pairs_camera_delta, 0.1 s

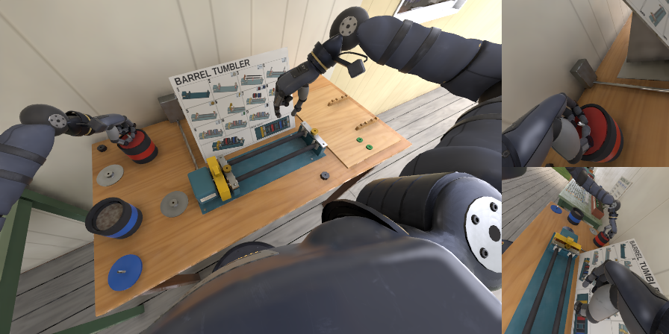R 108 -164 507, 0 52 85, -99 14 -8, 17, tips 15 24 125, 16 69 126, 7 43 74, -9 40 66, -21 39 59. L -426 -100 604, 8 49 87, -16 86 -48, 0, tips 18 -37 106, 19 -53 108, 6 -45 63, -10 -43 56, -22 -42 50. Base. Camera 1387, 0 -52 -85

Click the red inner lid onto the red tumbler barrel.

R: position x=+0 y=+0 z=+0 grip=+1 thumb thumb_x=+0 thumb_y=-1 thumb_z=+0 index index_x=+0 index_y=+0 index_z=+0 middle middle_x=+0 middle_y=+0 middle_z=+0 ring ring_x=+0 ring_y=+0 ring_z=+0 little little_x=+0 little_y=+0 little_z=-1 | L: position x=+0 y=+2 z=+4 rotation rx=+0.2 ry=-1.2 rz=+0.9 thumb thumb_x=-1 thumb_y=-6 thumb_z=-3 index index_x=+1 index_y=+6 index_z=-4 middle middle_x=+0 middle_y=+0 middle_z=+0 ring ring_x=+0 ring_y=+0 ring_z=+0 little little_x=+0 little_y=+0 little_z=+0 | base forward=+0 left=+0 turn_left=+0.0
